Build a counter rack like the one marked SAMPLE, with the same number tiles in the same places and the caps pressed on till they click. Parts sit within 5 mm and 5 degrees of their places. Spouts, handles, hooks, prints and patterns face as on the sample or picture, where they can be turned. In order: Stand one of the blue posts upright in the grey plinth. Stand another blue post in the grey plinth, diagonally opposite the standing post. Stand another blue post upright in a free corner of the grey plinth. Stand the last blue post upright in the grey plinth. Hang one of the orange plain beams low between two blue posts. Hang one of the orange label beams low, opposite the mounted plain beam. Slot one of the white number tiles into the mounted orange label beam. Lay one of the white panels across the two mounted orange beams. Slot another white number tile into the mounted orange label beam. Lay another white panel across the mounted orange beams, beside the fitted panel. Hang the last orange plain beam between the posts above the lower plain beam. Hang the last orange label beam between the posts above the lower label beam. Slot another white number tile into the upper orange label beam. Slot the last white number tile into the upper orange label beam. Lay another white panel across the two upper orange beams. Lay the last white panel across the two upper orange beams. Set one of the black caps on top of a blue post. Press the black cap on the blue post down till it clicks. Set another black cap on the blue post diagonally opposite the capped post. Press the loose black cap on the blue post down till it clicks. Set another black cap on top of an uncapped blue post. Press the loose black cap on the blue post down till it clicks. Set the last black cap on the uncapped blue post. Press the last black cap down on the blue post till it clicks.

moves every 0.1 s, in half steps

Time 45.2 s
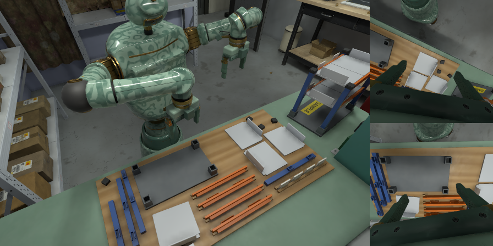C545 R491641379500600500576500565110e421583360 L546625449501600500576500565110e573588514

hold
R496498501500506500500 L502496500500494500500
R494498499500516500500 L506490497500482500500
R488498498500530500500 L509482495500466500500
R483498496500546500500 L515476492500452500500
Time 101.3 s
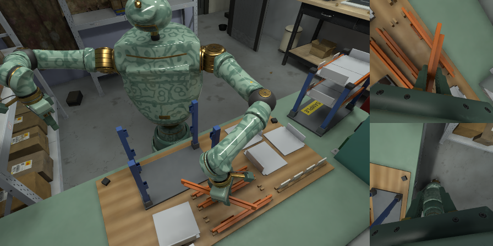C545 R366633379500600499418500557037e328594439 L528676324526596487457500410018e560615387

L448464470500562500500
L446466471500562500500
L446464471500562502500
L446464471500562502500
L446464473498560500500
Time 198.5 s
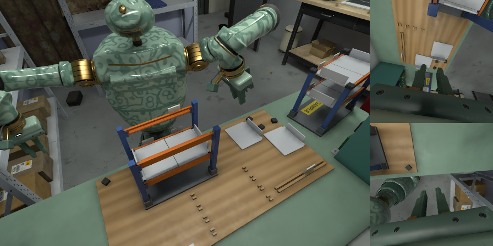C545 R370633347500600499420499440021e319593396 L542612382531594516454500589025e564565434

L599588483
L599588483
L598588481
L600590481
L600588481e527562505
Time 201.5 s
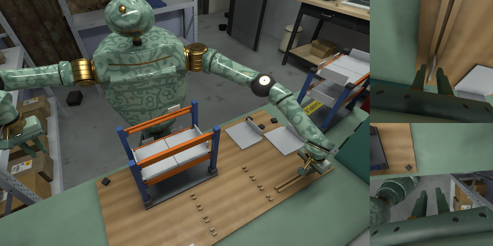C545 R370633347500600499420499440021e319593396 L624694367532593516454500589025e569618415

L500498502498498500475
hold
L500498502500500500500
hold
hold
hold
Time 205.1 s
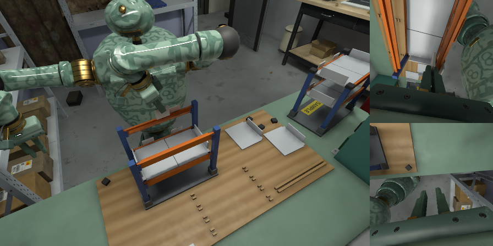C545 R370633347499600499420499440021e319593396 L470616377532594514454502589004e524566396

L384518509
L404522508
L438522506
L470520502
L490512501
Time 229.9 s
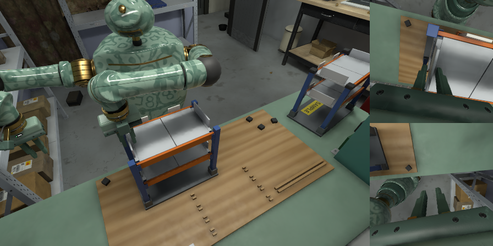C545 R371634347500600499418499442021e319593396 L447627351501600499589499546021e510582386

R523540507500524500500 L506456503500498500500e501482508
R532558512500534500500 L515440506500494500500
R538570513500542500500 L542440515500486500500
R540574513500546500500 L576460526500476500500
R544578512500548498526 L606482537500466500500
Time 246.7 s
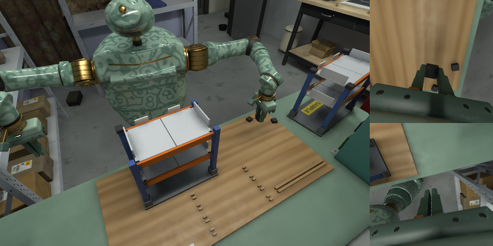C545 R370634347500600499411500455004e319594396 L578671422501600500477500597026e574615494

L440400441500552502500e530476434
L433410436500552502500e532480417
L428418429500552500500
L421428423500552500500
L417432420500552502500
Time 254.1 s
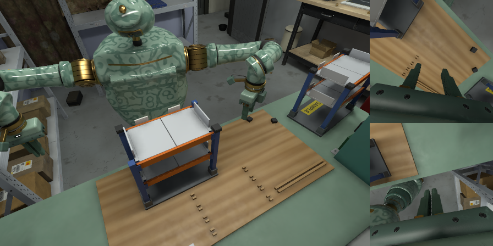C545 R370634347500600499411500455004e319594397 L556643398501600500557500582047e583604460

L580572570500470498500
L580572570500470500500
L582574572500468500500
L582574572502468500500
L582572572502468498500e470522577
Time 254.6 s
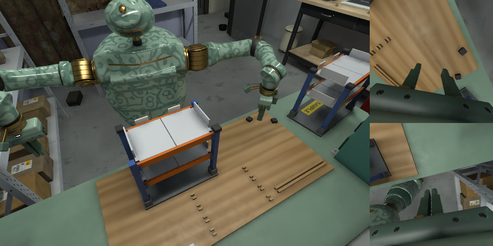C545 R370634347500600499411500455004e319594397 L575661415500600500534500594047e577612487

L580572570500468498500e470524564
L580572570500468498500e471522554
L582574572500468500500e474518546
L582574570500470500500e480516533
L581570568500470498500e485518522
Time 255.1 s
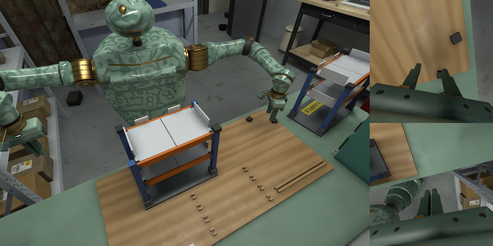C545 R370634347500600499411500455004e319594397 L599682436500600501503499600047e570618501

Re500504498 L577566565500470498500e488520514
L561552551500476498500e494520503
L543536533500484498500
L522518515
L506504503
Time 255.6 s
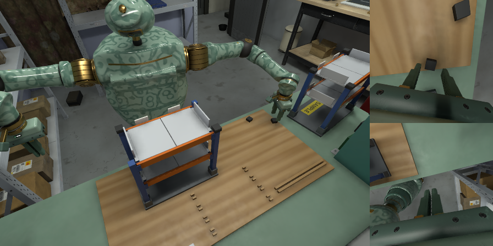C545 R370634347500600499411500455004e319594396 L611693446501600501487500599047e568621503

hold
hold
L500518498
L501536496
L502540498500498500500
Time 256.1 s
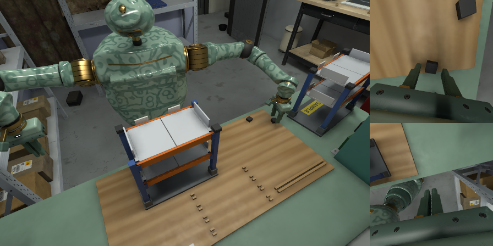C545 R370634347500600499411500455004e319594396 L611698446501600501487499599047e569622502

L500532500
L498518500
hold
L500500500
L500500500500500500460
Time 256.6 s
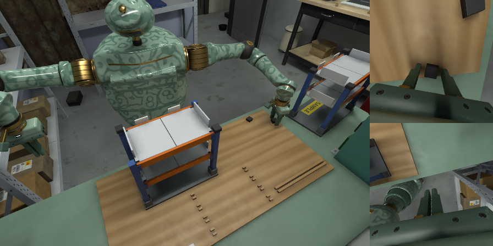C545 R370634347500600499411500455004e319594396 L611701446501600501486499599047e569623501

L500500500500500500460
L500498500500500500461
hold
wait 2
L500492500e498502502
L498482498e497502504
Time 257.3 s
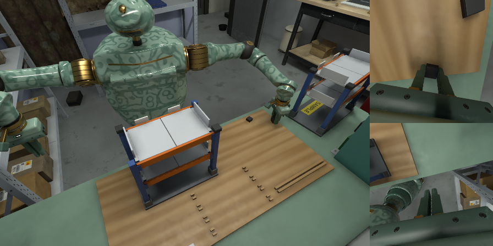C545 R370634347500600499411500455004e319594396 L611701446501600501486499599026e569623501

L487464492e495496509
L473446481e497488508
L449434464e499486506
L429428449e504484499
L418426440e511480491
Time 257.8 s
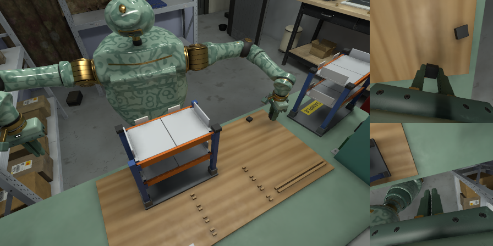C545 R370634347500600499411500455004e319594396 L601686438502600500486500599026e568620503

L413426439e516484482
L413426437e522486469
L413428437e527488458
L413426437e531486446
L413426437e534482435
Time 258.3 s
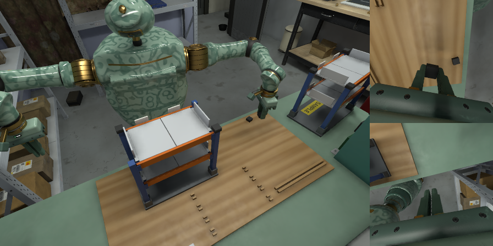C545 R370634347500600499411500455004e319594396 L580669423502600500486500599026e574616494

L413426435e536474423
L413426437e533468411
L411424437
L413426437
L413426435
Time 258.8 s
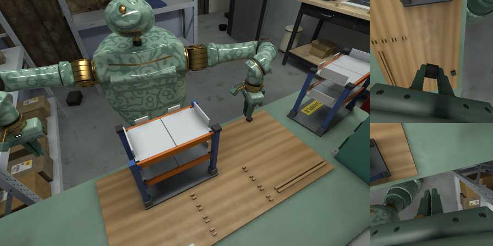C545 R370634347500600499411500455004e319594396 L555647405502600500486500599026e582607470

L413424435
L411424437
L411424437e477432388
L413426437e465436390
L413426437e456440395
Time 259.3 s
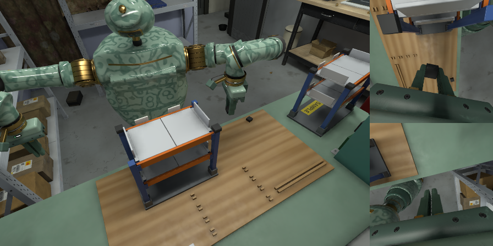C545 R370634347500600499411500455004e319594396 L534629390502600500486500599026e578591439

L411430435500504502500
L409438433498512500500
L404460430498528500500
L400478426498542502500
L395492423498550502500
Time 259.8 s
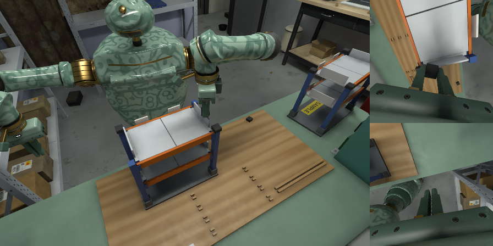C545 R370634347500600499411500455004e319594396 L510615372502600500499500600026e561578414

L393498423498556500500
L393500423498558500500
L395500423498558502500
L395500421498560502500
L395502421498558500500
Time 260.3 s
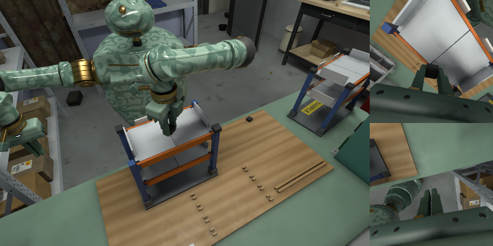C545 R370634347500600499411500455004e319594396 L479614350501600500553499585026e533573395

L393502421498558500500
L397502425498558500500
L415514436496552501500
L435526452496542501500
L464528470498528502500
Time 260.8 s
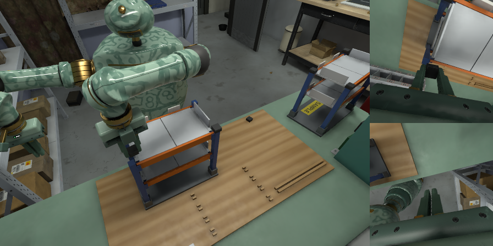C545 R370634347500600499411500455004e319594396 L455617333502600499586498551026e500576388

L486524486498514502500
L499514494
hold
hold
hold
L501504504
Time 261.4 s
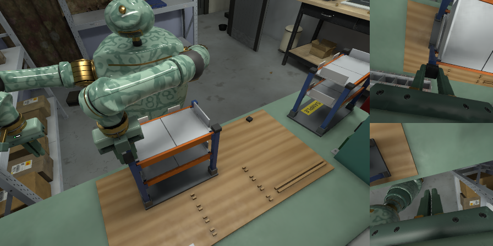C545 R370634347500600499411500455004e319594396 L453621331501600499589500546026e498578387

L499510504500500498500
L499516504
L499520504
L501520504
L500518502
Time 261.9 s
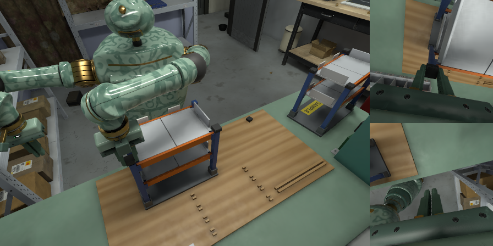C545 R370634347500600499411500455004e319594396 L453625331502600499589499546026e500580386

L500514502
L500510502498500500500
hold
hold
hold
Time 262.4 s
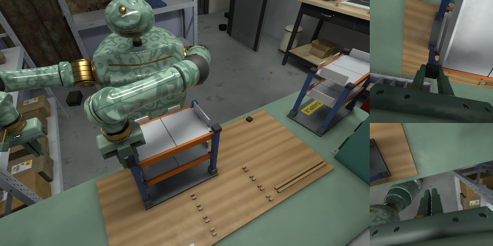C545 R370634347500600499411500455004e319594396 L453627332502600498589499546026e501581386

hold
hold
L500504500
L500508500500500500510
L500508502
hold
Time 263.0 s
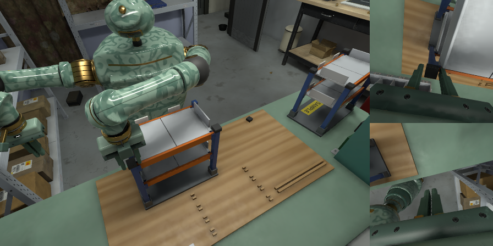C545 R370634347500600499411500455004e319594396 L453629332502600498589499546036e502582385

hold
L500494500
L500478500
L500464502
L500472502
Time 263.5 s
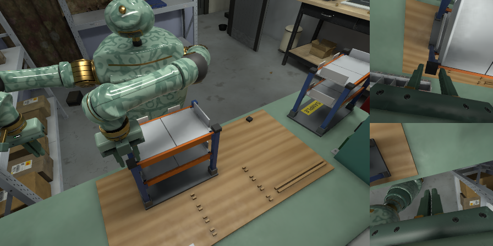C545 R370634347500600499411500455004e319594396 L453624332502600498589499546036e500580386

L500488500
L500498500
hold
L500498502500502500471
hold
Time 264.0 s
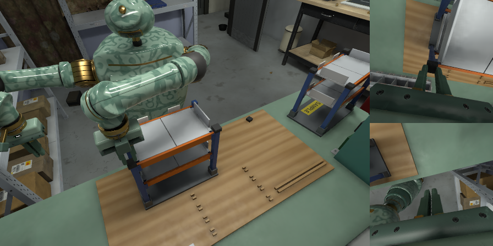C545 R370634347500600499411500455004e319594396 L453623331502600498589499545005e500579387

L500500502500500500500
hold
hold
L500508500
L500520500
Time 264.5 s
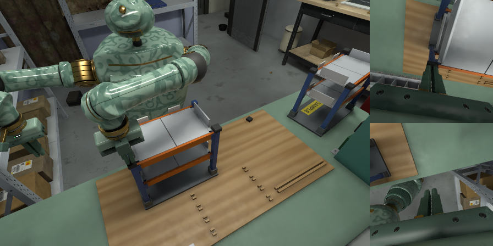C545 R370634347500600499411500455004e319594396 L453625331502600498589499545004e500579386

L502524502
L502524502
L502528500
L500528498
hold
hold
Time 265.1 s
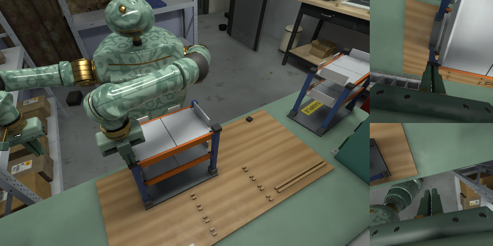C545 R370634347500600499411500455004e319594396 L453626332501600497589500545004e501580386

L502532498e505522489
hold
L499534496
hold
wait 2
L502516498
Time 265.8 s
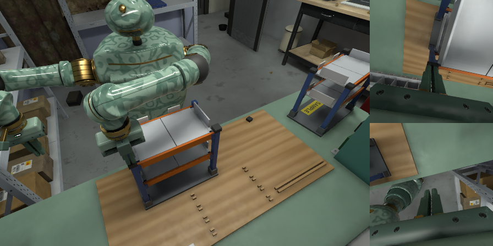C545 R370634347500600499411500455004e319594396 L453626332501600497589500545004e501581386

L502500498
L500484500500500500500
L503466508498498500540
L517448524498492500540
L537446540500486502538
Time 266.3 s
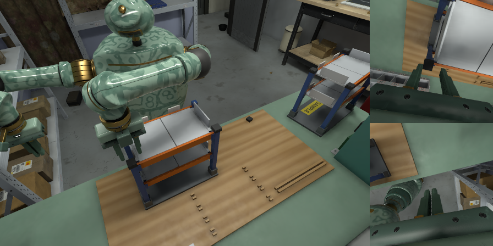C545 R370634347500600499411500455004e319594396 L455618335501600497587500549044e503577387

L564464558504480501500
L585484578506472503500
L594496591506468503500
L595500595504468503500e632514539
L595500595506468503500
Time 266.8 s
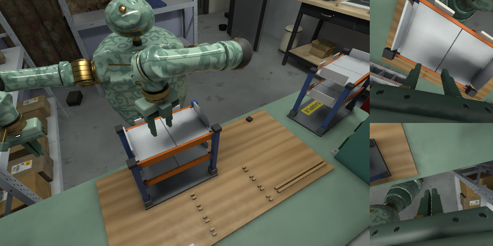C545 R370634347500600499411500455004e319594396 L478615356498600500572502569047e534574395

L595500593507466505500
L595500593507466505500
L597500594507466505500
L597500594507468505500
L597500594504468503500
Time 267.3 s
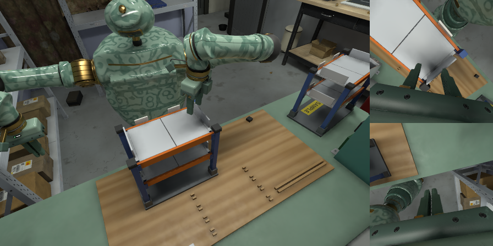C545 R370634347500600499411500455004e319594396 L503615380492600502548502588047e563580415

L595500593504466503500
L593500593505466505500
L592506589505468505500
L588518585505468505500
L579546577505468505500
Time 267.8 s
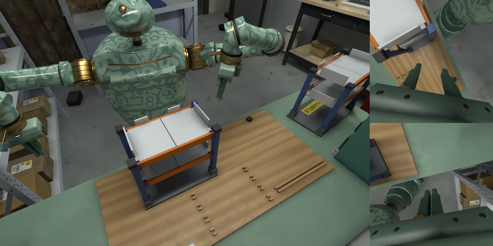C545 R370634347500600499411500455004e319594396 L527617403486599501519502598047e580591447

L571572567503468506500
L567588564503466506500
L565596562502466504500
L562596560501468504500
L562596558501468504500e454562629
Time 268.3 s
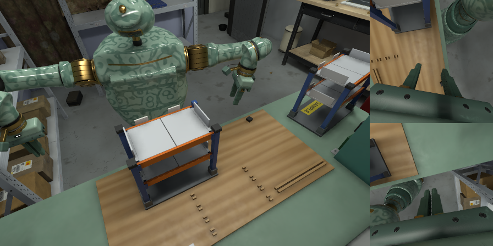C545 R370634347500600499411500455004e319594396 L545642419480598497489501599047e579611482

L562596558501468504500e443556622
L562596556499468504500e436546609
L562596556499468504500e432532594
Re500500500 L564596558499466504500e432530579
L566596558499466504500e434528565
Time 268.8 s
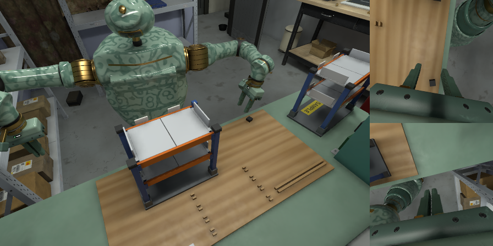C545 R370634347500600499411500455004e319594396 L561668435477597489460501592047e563623510

L566596558499468504500e442528550
L564594554497468504500e448532537
L561592553496470502500e457534524
L548572542498476502500e470528514
L532548528500484500500
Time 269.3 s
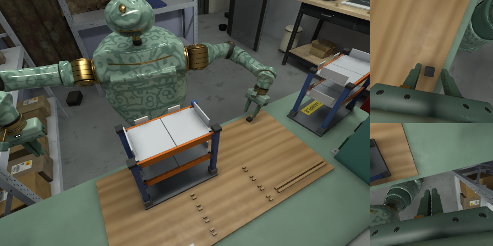C545 R370634347500600499411500455004e319594396 L576690448476595481438500579047e550631519

L518524514500490500500
hold
L502500500500500498500
hold
L500502500
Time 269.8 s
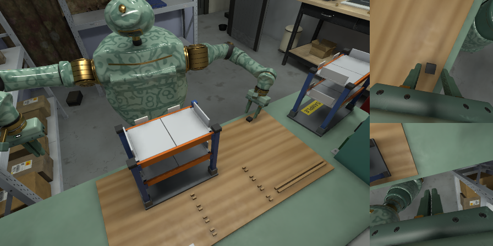C545 R370634347500600499411500455004e319594396 L577692449478596481436501577047e549632519

L500516498e506496497
L500534498e510490497
L500538500e510490497
L500532502e510488497
L500518500
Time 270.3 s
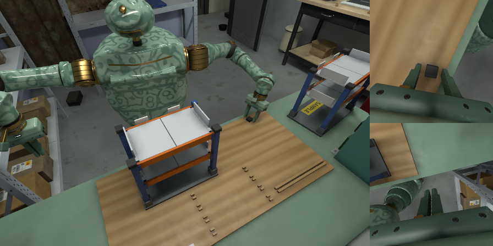C545 R370634347500600499411500455004e319594396 L577699449477595481436501577047e551630519

hold
L500500502
L500500502500500500460
L500500500500500500460
L500500500500500500468
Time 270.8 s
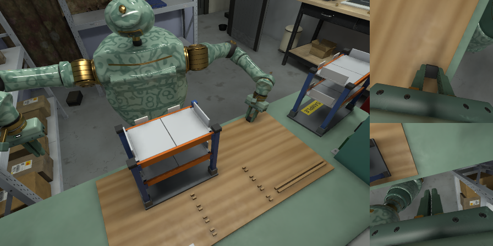C545 R370634347500600499411500455004e319594396 L577700449477595481436501577026e551630518

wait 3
L500492500
L498480498500502500500
L489456495500508500500
L478434489500518500500e508470503
Re500500500 L461412477500532500500e518462496
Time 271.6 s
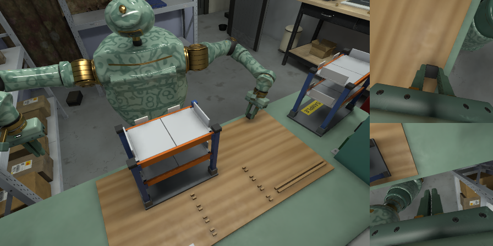C545 R370634347500600499411500455004e319594396 L575692448477596482441501581026e552625519

L445400467500544500500e528454486
L435394462500552502500e537458475
L433392462500554502500e542462466
L433392462500554502500e547468458
L432392460500554502500e555470442
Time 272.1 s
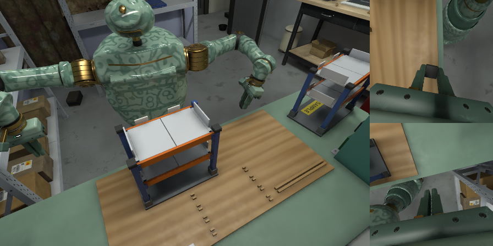C545 R370634347500600499411500455004e319594396 L559664438472596494482501598026e561615513

L430396459500554502500e561476428
L426400457502554502500e567476409
L424402455502554502500e570482386
L424402455500554502500
L423402453500554502500
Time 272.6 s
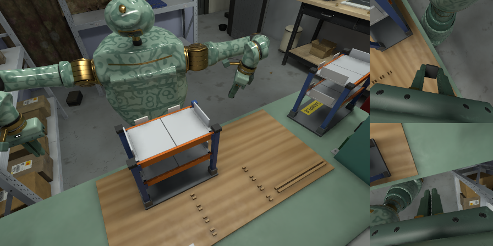C545 R370633347500600499411500455004e319594396 L540637426473596509530500595026e578608486

L423406453500552502500
L421412450500554502500
L417424448500554502500
L406450444500554502500
L399476438500552502500
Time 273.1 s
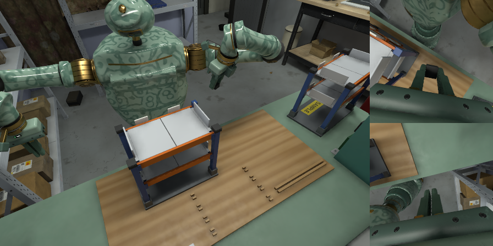C545 R370634347500600499411500455004e319594396 L518617413480596521571499570026e580597442

L403496440500548502500
L419510448500538502500
L447516467498524502500
L476516485498512502500
L494510497
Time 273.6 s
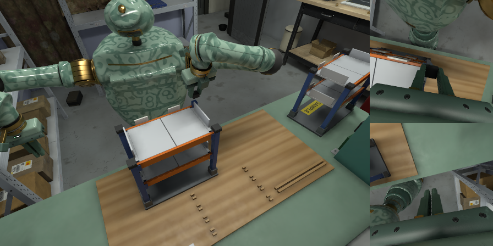C545 R370634347500600499411500455004e319594396 L501619402486595527589500546026e569594417

hold
hold
hold
L500504500
L498510500
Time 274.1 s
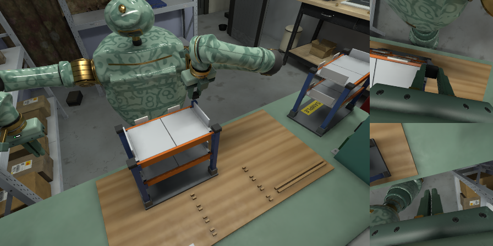C545 R370634347500600499411500455004e319594396 L501620402486595526589500546026e569594417

L498518500
L498522500
L500520500
L500518500
L500514500
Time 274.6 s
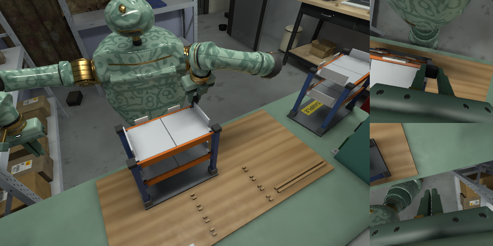C545 R370634347500600499411500455004e319594396 L500625402486595526589500546026e569597416

L500510500
L500504502502500500500
hold
hold
L500504500
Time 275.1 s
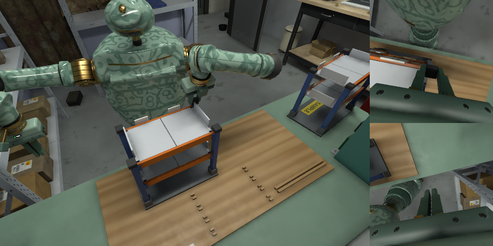C545 R370634347500600499411500455004e319594396 L500627402486595527589500546026e570598417

L500508500500500500510
hold
L500502500
hold
L500496502
